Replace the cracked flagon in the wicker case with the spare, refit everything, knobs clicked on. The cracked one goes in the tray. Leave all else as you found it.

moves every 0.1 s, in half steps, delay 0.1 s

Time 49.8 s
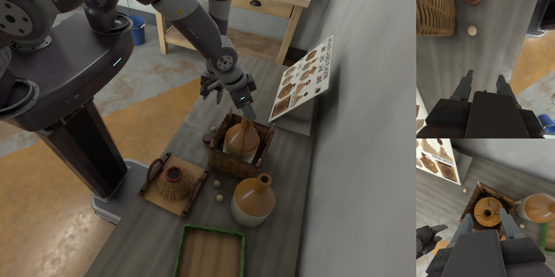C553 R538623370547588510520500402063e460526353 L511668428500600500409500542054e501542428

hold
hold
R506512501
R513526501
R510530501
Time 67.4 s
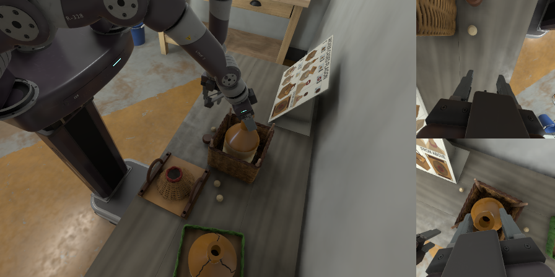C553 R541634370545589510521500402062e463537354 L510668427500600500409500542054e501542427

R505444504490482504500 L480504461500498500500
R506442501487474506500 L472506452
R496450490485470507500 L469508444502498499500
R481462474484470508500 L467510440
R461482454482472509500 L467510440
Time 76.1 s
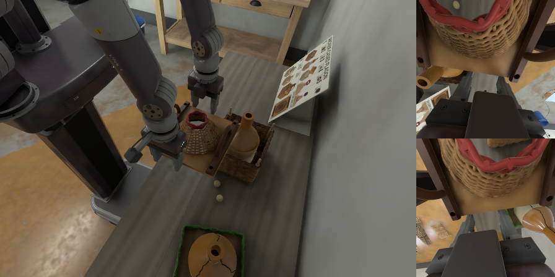C553 R481629325499600499591501459054e448510331 L504628377500600502409499542055e474511396

R552476538503498498500 L545478519
R555480539 L546480521
R558484539 L549484521
R559486541 L550486523
R560490543 L553490524
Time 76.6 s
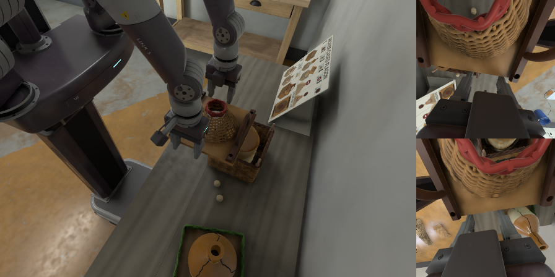C553 R496624333498600499591501459054e452513336 L519623385500600502409499542055e479512402

R560494543 L553494524
R560500543 L551502525
R559504541 L550506523
R555510539 L546512521
R550516535 L540518518
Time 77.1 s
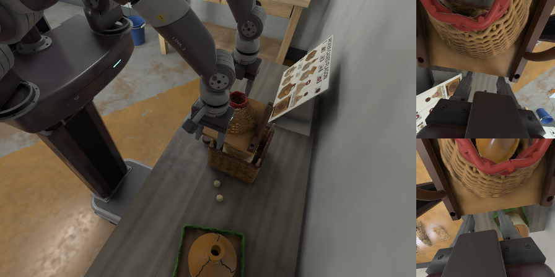C553 R509625341498600499591501459055e459522341 L532624392500600502410499543055e486519407

R543524530 L532524513
R536526527 L527528509
R528530522 L519532504
R523532521 L514534503
R519534519 L508536502
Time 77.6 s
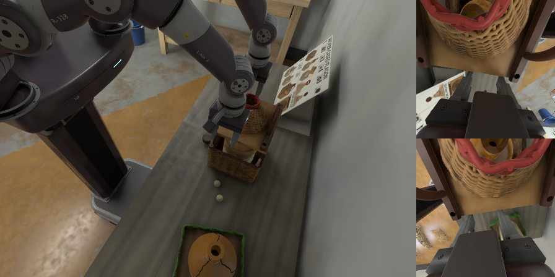C553 R519634346498600499591502459054e464534343 L542633397500600502409499542055e493528409

R515532516 L505536497
R510530512 L500534496
R506526510 L496528493
R503514508 L494514490496502500500
hold
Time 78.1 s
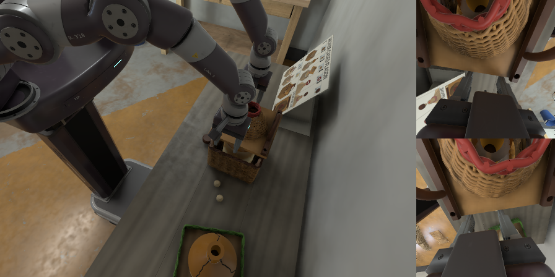C553 R521642347498600499591501459054e467541344 L544641398500600502409499542055e496534410

L492498491
hold
hold
hold
R502498511502498496500 L493502493497502499500
R501504509 L493508493
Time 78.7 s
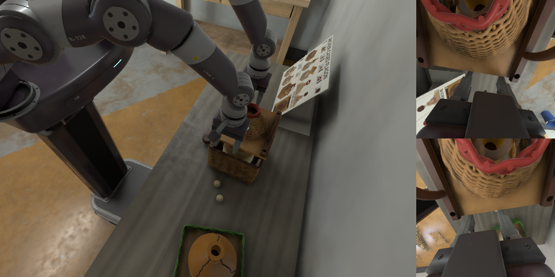C553 R521642347499600499591501459054e467541344 L544641398500600501410500543055e496535410

R501512509 L493516493
R503518508 L494522490
R502522506 L494526490
R502524506 L492526491
R503524508 L492526491
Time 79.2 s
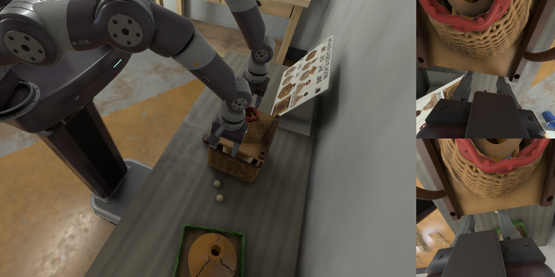C553 R520648347499600499591501458054e468546344 L543647398500600501410500543055e497539409

R503522508 L494526490
R503522508 L494526490
R504522507 L492526491
R504522507 L492524491
R504520507 L494522490
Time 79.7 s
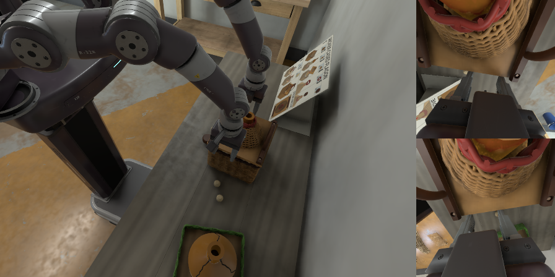C553 R520656347499600499591501458055e469552344 L543655398500600501410500543054e499545409

R504510507 L494512490
R503500508
hold
hold
R500498500 L497502499
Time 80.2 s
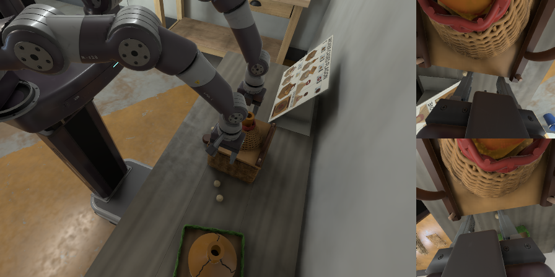C553 R520658347499600499591500458054e469553344 L544657398501600501410500543054e499547409

R496496493503498498500 L499498506
R495488492 L501480509497498499500
R495480492502502499500 L501460509499490498500
R495486492501512494500 L497454511498480497500
R496500486501522490484 L494458513497470492500
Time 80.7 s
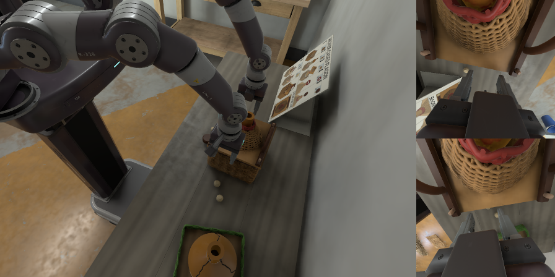C553 R520656345503600500589498454053e469549343 L544650401503600499406503533054e498541411

R497512483501526490500 L491462513497466492500
R498516482503528489500 L488466510497464492500
R497518481503528489500 L482472505495464492500
R497516481503528489500 L477476501495466492500
R495516482504528488500 L467478497495466492500
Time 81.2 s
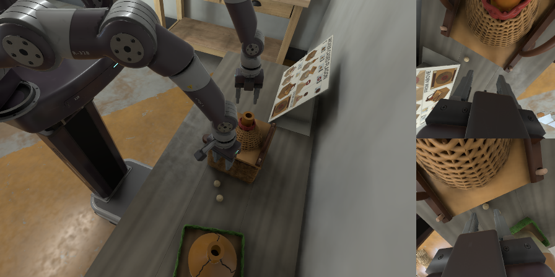C553 R520661340512599500573491432038e468549340 L540643403512599497401512501054e494531413

R495514482504528488500 L459484491495466492500
R495516482504528488500 L450494484492466491500
R497516481504528488500 L443500477490468492500
R497514483504526491500 L441506474490472492500
R497512488504522491500 L444510474490476492500
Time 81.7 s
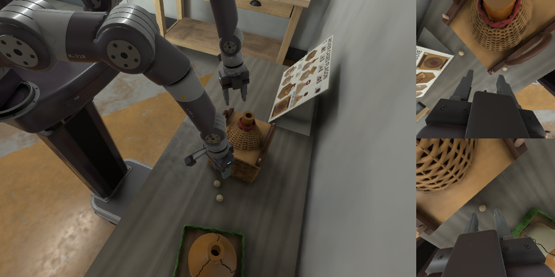C553 R519665336521598500555488417038e468550337 L528643398520598494405518473054e488524410

R497512488504518491500 L444514474491478494500
R497510488504518491500 L448518474490478495500
R497510488503518493500 L452520476488480496500
R499510487505520492500 L455524477487478494500
R498514485505524490500 L455532477484474493500
